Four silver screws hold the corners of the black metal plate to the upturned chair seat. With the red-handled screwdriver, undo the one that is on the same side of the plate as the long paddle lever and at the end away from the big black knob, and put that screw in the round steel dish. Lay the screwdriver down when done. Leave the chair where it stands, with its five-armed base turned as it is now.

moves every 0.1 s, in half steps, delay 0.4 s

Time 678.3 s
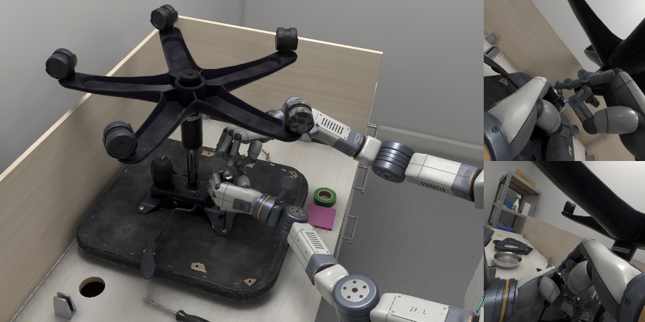C539 R499699482456570443432433470000t521544580i517548625m506544574r490540566l478539560e595702501 L496707497476494597596510525019t515499624i520466574m506465574r490461606l474447607e557705396

R498504500
hold
hold
Li500499498m500499498
R500504500 Li500499496m500500494
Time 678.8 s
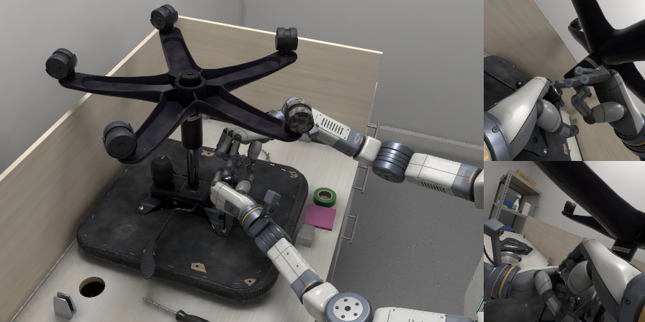C539 R499699482456570443432433470000t521544580i517550625m506544574r490540566l478539560e595702501 L500707497504495600599510496019t515499624i520466574m506465574r490461606l474447607e555704391

Lm500499494
Li500498497m500499495
Li500498498m500498497
Li500498498m500497497
Li500498497
Lm499497497
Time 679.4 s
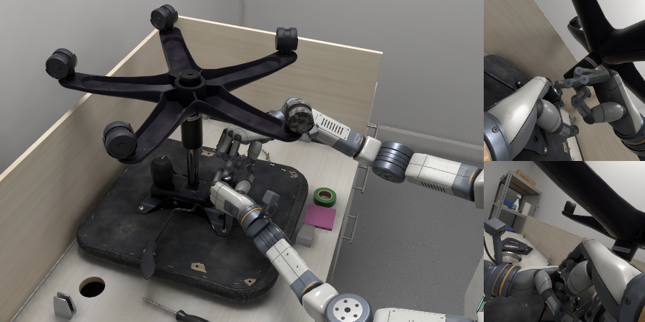C539 R499699481456569443432433470000t521544580i517551625m506544574r490540566l478539560e595702501 L500707497505495600599509496020t515499624i520465570m506464568r490461606l474447607e555704391

Li501498498
Li501498498m499497498
Li501498498m500497498
Li501498498
L500502500i500498498m501497498
Ri500501500 Lt500501500i500498498
R500504500
R502504500
R503504503
R503504503i500500499
hold
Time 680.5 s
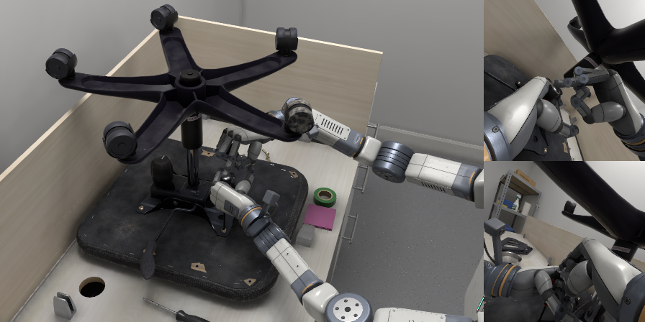C539 R499699481456570443432433470000t521544580i517552626m506544574r490540566l478539560e595702501 L500707497505495600599509496025t515500624i521460565m506461565r490461606l474447607e555704391

hold
hold
Ri500499499 L494498499502488500500
L490500500502474500500
L485500501502466500500e509510521
R500504502 L478500499500450500500i500498498m499499499
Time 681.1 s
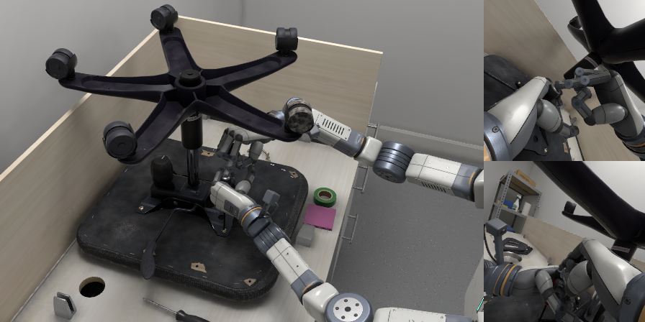C539 R500699482456569443433433470000t521544580i517551626m506544574r490540566l478539560e596703501 L500707497505496600599509496025t515501624i521460565m506461565r490461606l474447607e555704391

L470502497500434498500t500499500i500498497m499498498
L475504494500436498500t499503500i499498497m499498497l500501500
L481504493500448500500t499502500
L483504492500458500500t500499500
Ri500502500 L491504496500476500500m500497498l501501500
